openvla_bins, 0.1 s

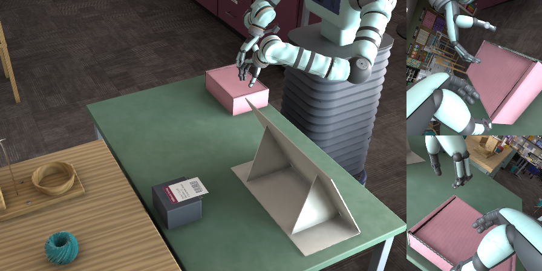R 186 -273 2000, 20 88 42, -89 35 -30, 69, tips 13 -2 105, 18 80 105, 4 80 105. L 160 -199 1877, -23 82 52, 44 57 -70, 36, tips 13 -15 104, 18 -64 105, 3 -63 105. Base. Camera 1901, 0 -81 -59

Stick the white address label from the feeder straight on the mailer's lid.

124 127 128 127 126 133 221 128 128 128 128 128 128 128 128 128 128 128 128 128 128 128 114 128 128 128 128 128 128 128 128 128 128 128 128
